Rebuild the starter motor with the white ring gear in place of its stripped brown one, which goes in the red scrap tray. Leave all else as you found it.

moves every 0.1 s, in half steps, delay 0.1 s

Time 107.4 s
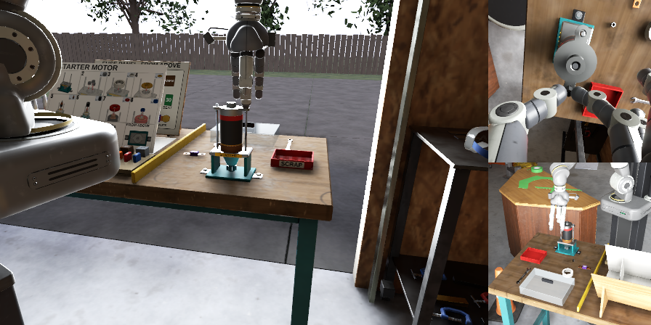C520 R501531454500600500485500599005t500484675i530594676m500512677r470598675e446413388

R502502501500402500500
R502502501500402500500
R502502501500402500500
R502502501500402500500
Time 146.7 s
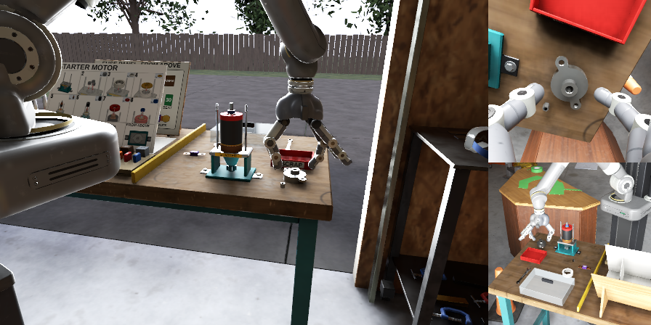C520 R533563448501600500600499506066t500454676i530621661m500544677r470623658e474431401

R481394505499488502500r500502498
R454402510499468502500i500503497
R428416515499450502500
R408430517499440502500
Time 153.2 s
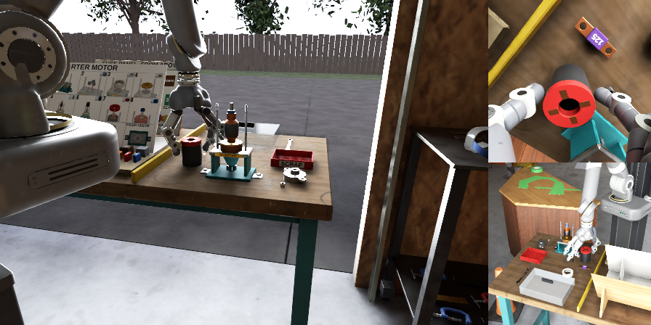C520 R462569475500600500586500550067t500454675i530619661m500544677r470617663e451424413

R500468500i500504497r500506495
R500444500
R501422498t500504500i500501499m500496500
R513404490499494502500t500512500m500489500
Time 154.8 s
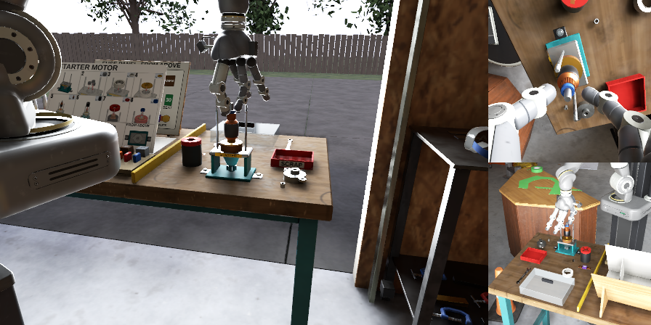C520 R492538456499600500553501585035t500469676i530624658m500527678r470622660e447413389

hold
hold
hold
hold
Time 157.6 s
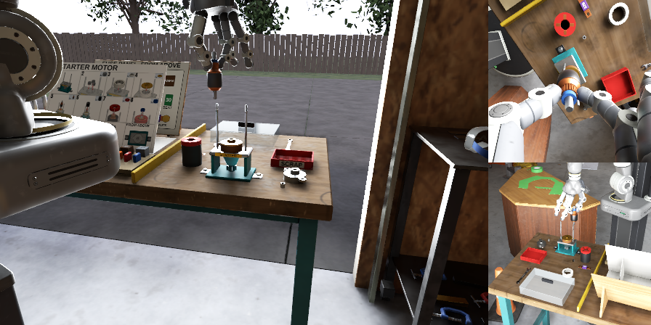C520 R475512467500600500573500568017t500478675i530602674m500518677r470595676e433409384

R422548551500538500500
R445562536503526500500
R468572518503514500500
R488568506502506501500
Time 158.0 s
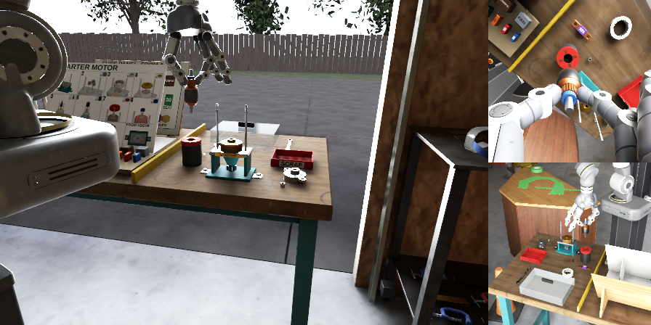C520 R462528476500600499586500550017t500478675i530602674m500518677r470595676e437411392

R497558500
R500542500
R501526498
R501510498e512502501
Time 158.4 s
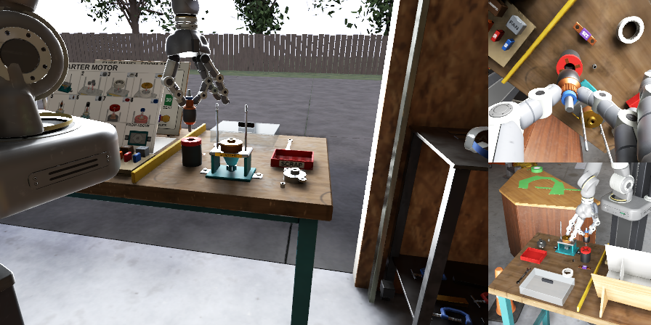C520 R462536476500600500586500550017t500478675i530602674m500518677r470595676e440413396

Re508502496
hold
hold
hold
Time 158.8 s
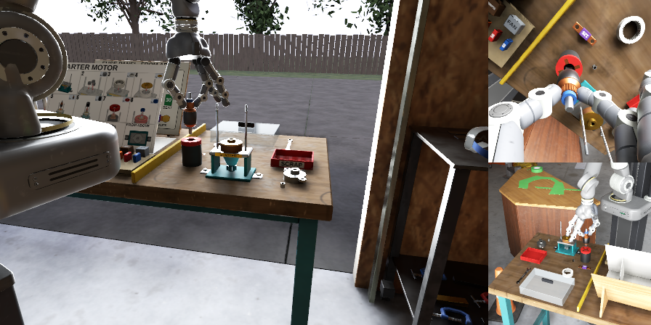C520 R462536476500600500586500550017t500478675i530602674m500518677r470595676e441414395

hold
R503508500
R504518501
R502522501
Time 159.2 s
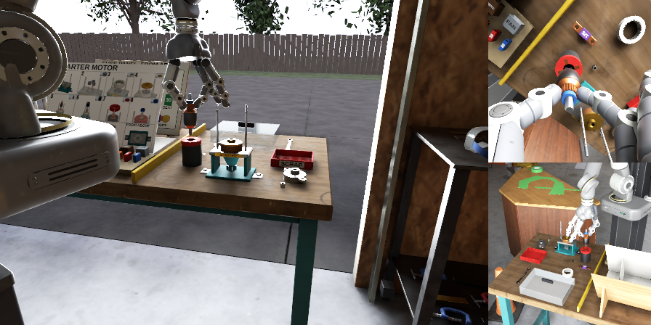C520 R462539476500600500586500550017t500478675i530602674m500518677r470595676e443414396

R500520500
R498520499
R500520500
R500520500
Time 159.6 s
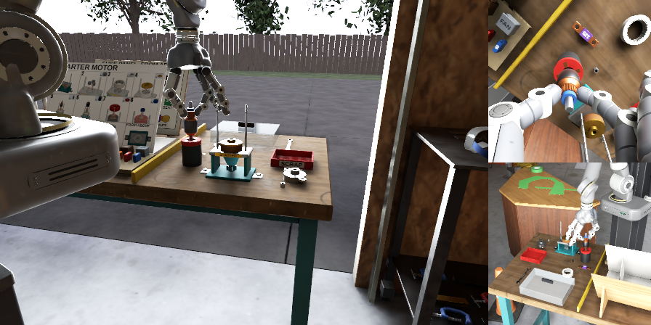C520 R462545476500600500586500550017t500478675i530602674m500518677r470595676e445416399

R500518500
R501510498
R501502498
hold
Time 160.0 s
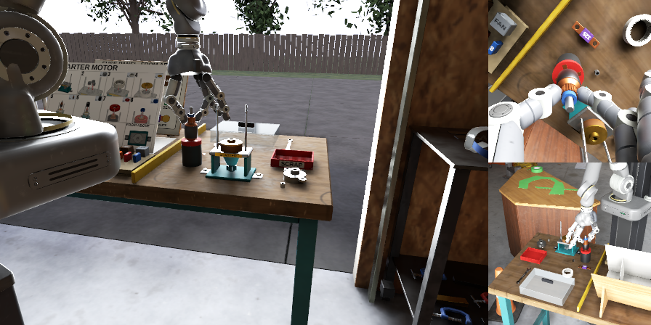C520 R462547476500600500586500550017t500478675i530602674m500518677r470595676e446416400

hold
R500502500t500510496i500505497m500487495
Rt500503499i500502499m500495499
Rt500499500i500501500m500501500
Rt500498500i500499500m500502500
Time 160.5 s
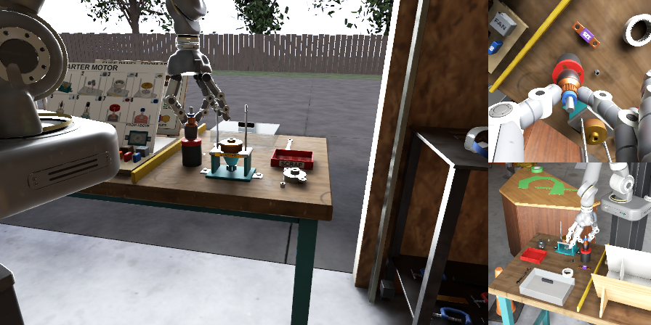C520 R462547476500600500586500550018t500478675i530603673m500519677r470595676e446416400

Rt500497500m500503500
Rt500496500i500498502m500504500
Rt500493500i500510494m500506500r500514493
Rt500495500i500516489m500506500r500520489
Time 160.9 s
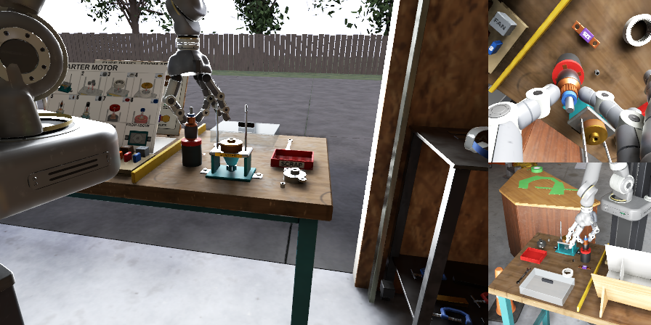C520 R462547476500600500586500550026t500474675i530601674m500523677r470595676e446416400

Ri500513491m500504501r500520488
Ri500510492r500516489
R500498500t500495501i500510492m500506501r500511491
R500486500t500487501i500508493m500513500r500507494
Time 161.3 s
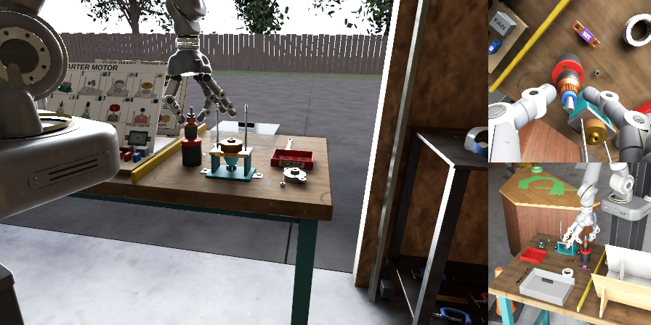C520 R462547476500600500586500550035t500470675i530617663m500528678r470619662e446416400

R500470500t500484501m500516500
R500450500r500502498
R502432497i500503497
R517418488500492500500i500503497
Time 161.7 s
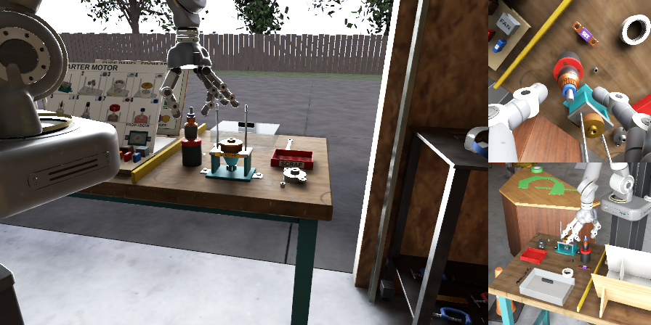C520 R463536476500600500586500550066t500455676i530620661m500544678r470624657e441413395

R538418474500482500500i500503497
R566448457499470502500
R588486442499460502500i500503497
R597512436497456500500i500503497
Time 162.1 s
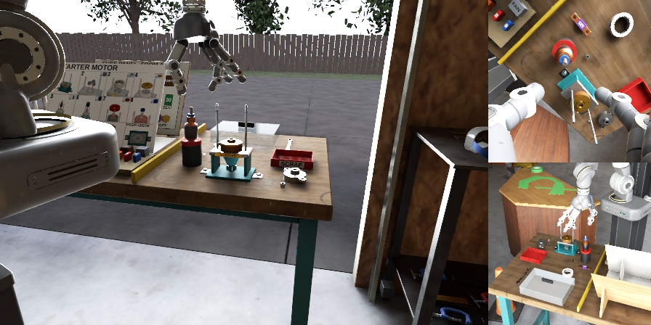C520 R473525469500600501576500565067t500454676i530618663m500544678r470624657e438411387

R591524439498458499500i500503497
R567546456500468500500
R542568472500480500500i500505496
R520584488498490499500
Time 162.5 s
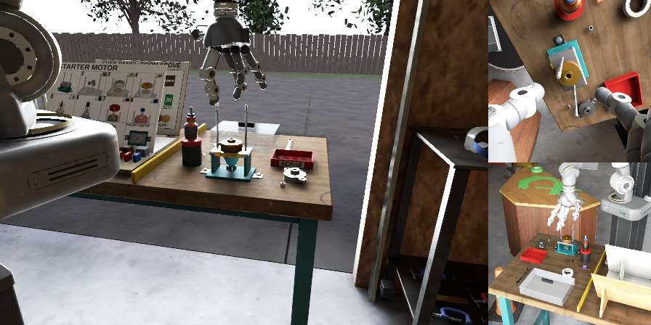C520 R490533457499600501555500583068t500454676i530616665m500544678r470624657e445413387

R505586496
R500582500i500505496e547522524
R497576500i500505496
R499558502
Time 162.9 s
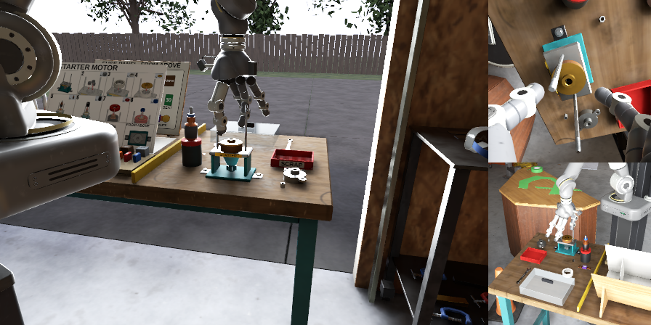C520 R492551456499600499553501585068t500454676i530622660m500544678r470624657e456418393

R497540500
R497520500
Ri500502498
hold
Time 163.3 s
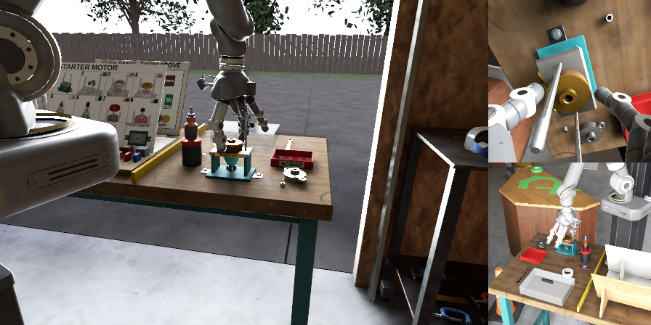C520 R492559456500600500553500585068t500454676i530623659m500544678r470624657e458419395

hold
Rt500509500i500502498m500491500
Rt500512500m500488500
Rt500508500m500493500
Rt500503499i500502498m500497499r500499501
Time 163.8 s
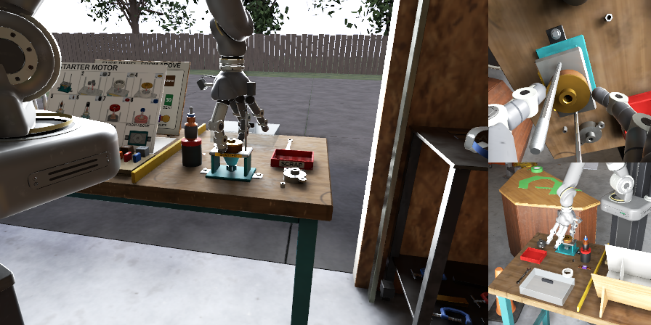C520 R492559456500600500553500585053t500460677i530622659m500537678r470624657e458419395

Rt500505498i500499501m500493498r500495505
Rt500509497i500495504m500487496r500493506
Ri500492506m500488497r500492506
Rt500511498i500491507m500486497r500492506
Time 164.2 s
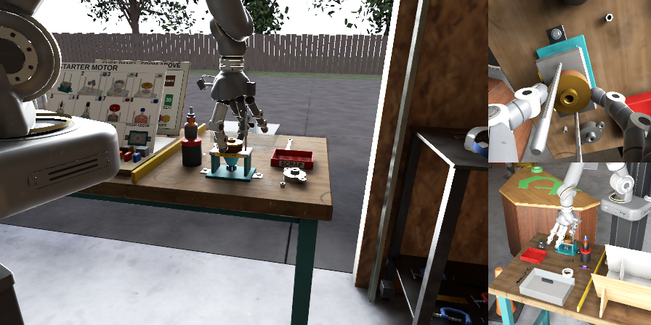C520 R492559456500600500553500585051t500461676i530618663m500535677r470619662e458419395

R500492500i500492506r500492506
R500478500i500492505r500492505
R500456500i500496502r500492505
R500434500i500497502m500485497r500492505
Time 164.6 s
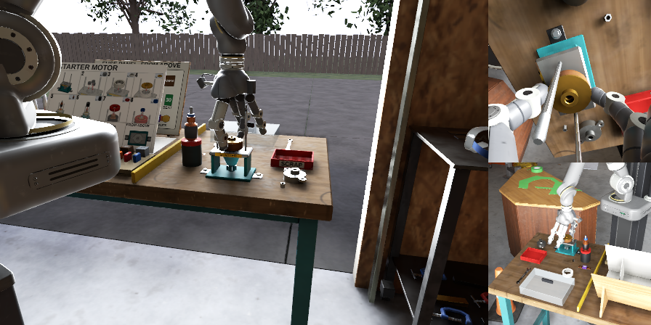C520 R492555456500600500553500585051t500462676i530607670m500536678r470609669e455418393

R498414499i500494503r500492505
R500394497r500492505
R508384503499502502500
R519388512499506502500i500496502r500497501
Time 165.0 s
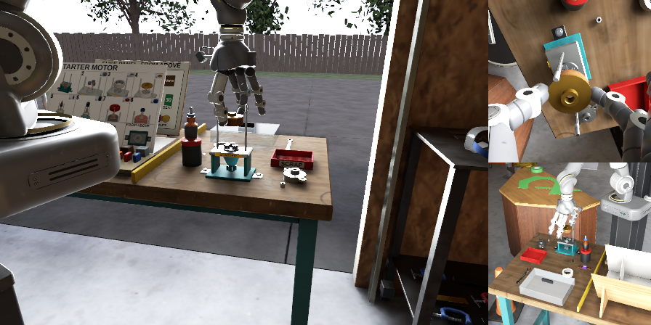C520 R492531456500600500554499584051t500462676i530601674m500536678r470599675e444412386

R546426526499516502500i500495502
R577482542499528502500
R598528553499534502500i500496501r500497501
R603546557500534500500
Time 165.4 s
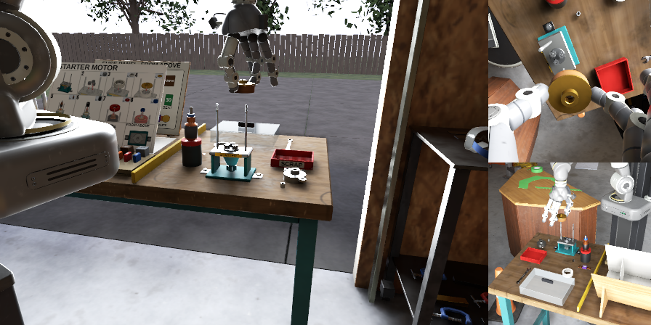C520 R504523463500600500566500575051t500462676i530596676m500536678r470597675e453416392

R598548556500534500500e590560554
R598546553501534498500
R593552549501532498500
R580562544501528498500
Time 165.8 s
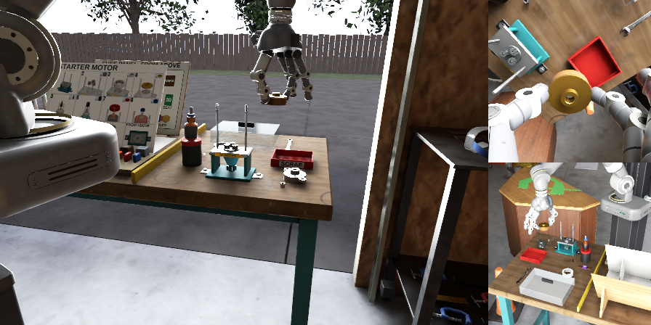C520 R526534475499600499583501556051t500462676i530594676m500536678r470595676e472431404

R558574533502520497500
R534584519502512497500
R514582508
R503574502
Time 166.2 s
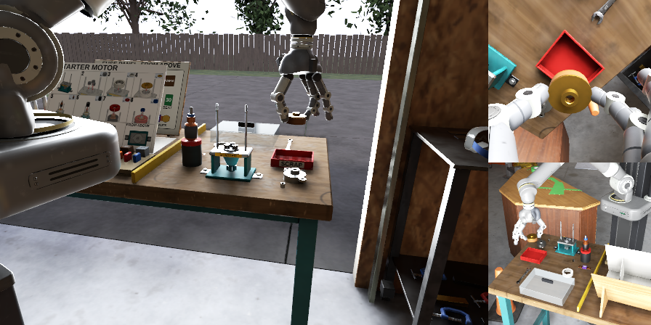C520 R537550481499600499590502544051t500462676i530595676m500536678r470595676e480443412

R500558500
R498540499
R498520499
R498508499
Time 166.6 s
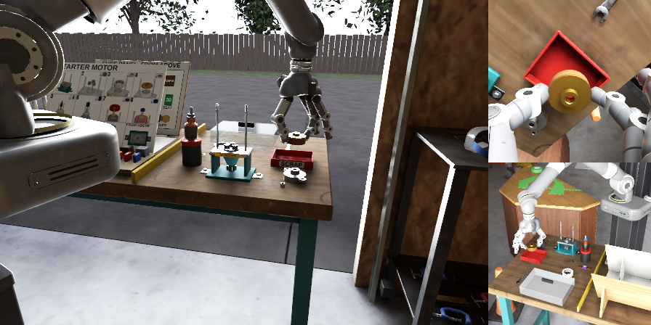C520 R537562481499600500590501544051t500462676i530594676m500536678r470595676e482446414

hold
hold
hold
R496508499
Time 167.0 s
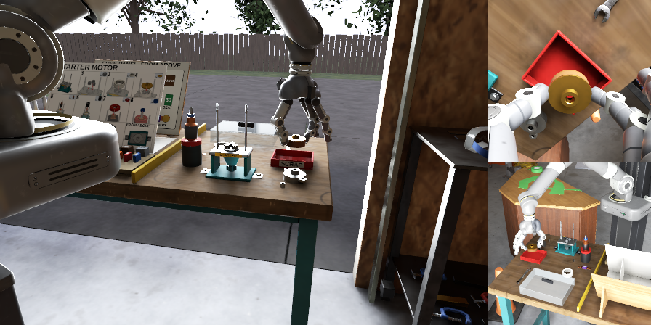C520 R537563481500600500590500544051t500462676i530595676m500536678r470595676e482446414

R491520498
R493528499
R497530500e510514503
R500528500e512514501
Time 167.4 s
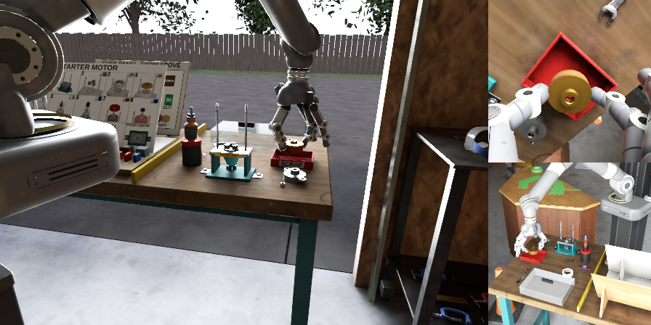C520 R536569481500600500590500544051t500462676i530594676m500536678r470595676e484448414

R501528498e509514505
R500528500e508514506
R499526502e506512505
R500514500e503506502
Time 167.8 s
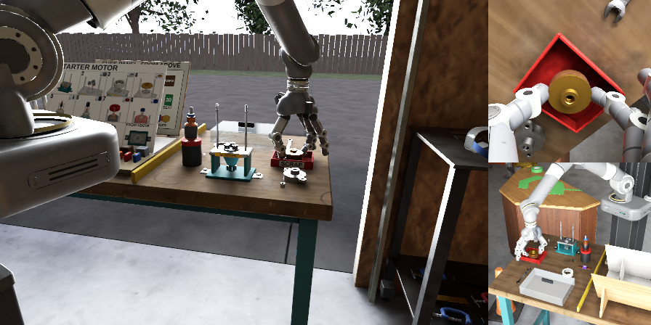C520 R536575481499600500590500544051t500462676i530594676m500536678r470595676e485451415

Re502502501
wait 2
R500500500t500507499m500488498
Rt500502499m500496499
Rt500499500m500501500
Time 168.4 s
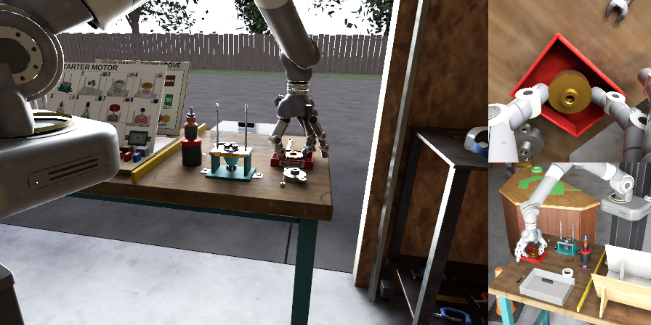C520 R536575481500600500590500544051t500461676i530594676m500536678r470595676e486451416

Rt500498500m500502500
Rt500497500m500503500
Rt500496500m500504500
Rt500493500i500513493m500506500r500515492
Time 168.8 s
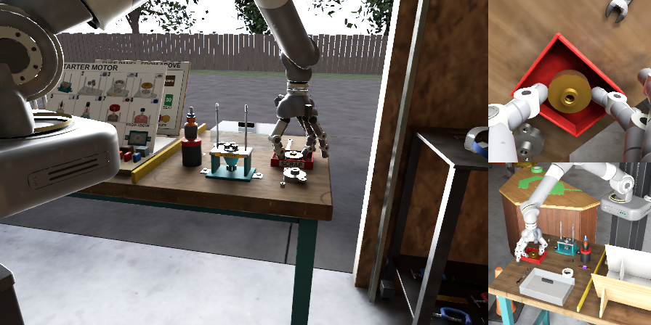C520 R536575481500600500590500544058t500458676i530594676m500539678r470595676e486451416

Rt500495500i500520489r500517491
Ri500518490r500517490
Ri500517489r500516489
R500498500i500511492r500513490
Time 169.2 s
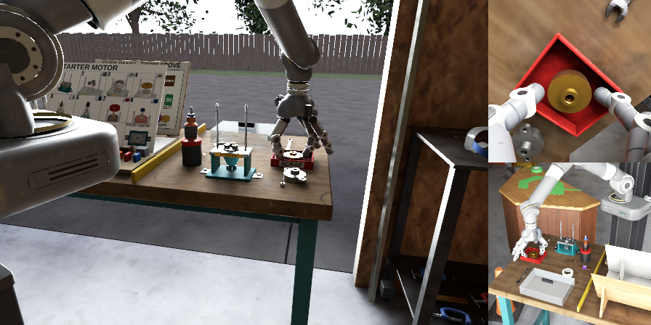C520 R536575481500600500590500544067t500454676i530616664m500544678r470615665e486451416

R500486500i500508493r500509492
R497468500
R492444504500504500500i500505496r500505496
R479430511500510500500i500503497r500505496
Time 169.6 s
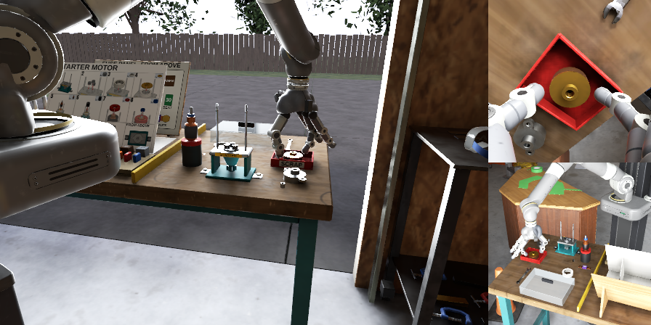C520 R535566482500600501591500542067t500454676i530621660m500544678r470621661e483448414

R446446531498526499500
R412472551497542500500i500505496
R394496562499548502500i500505496
R391508562500550500500e451488538
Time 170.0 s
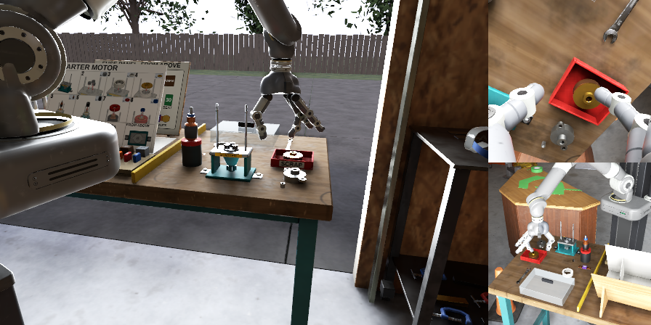C520 R515561493500600500599500512067t500454676i530623659m500544678r470624657e472441420

R391514559500552500500
R392514561500552500500
R396512559500548500500
R404512555500544500500
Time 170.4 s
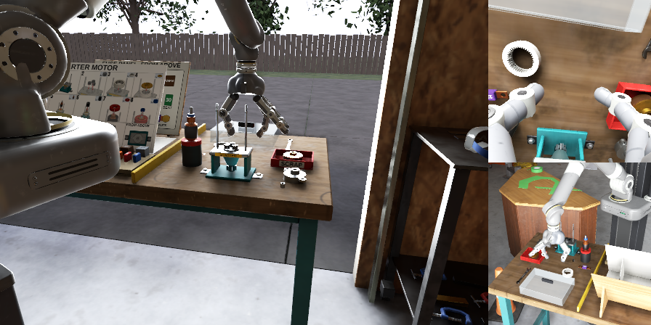C520 R495564504500600500597500478067t500454676i530624657m500544678r470624657e461440429

R427510542500534500500
R448506531500524500500
R473502515502512501500
hold
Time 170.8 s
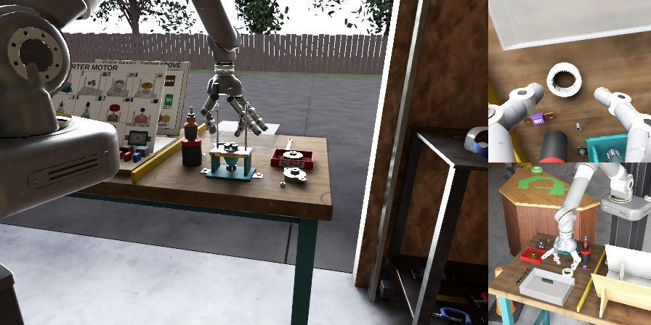C520 R483565511500600500591500459067t500454676i530624657m500544678r470624657e454441434

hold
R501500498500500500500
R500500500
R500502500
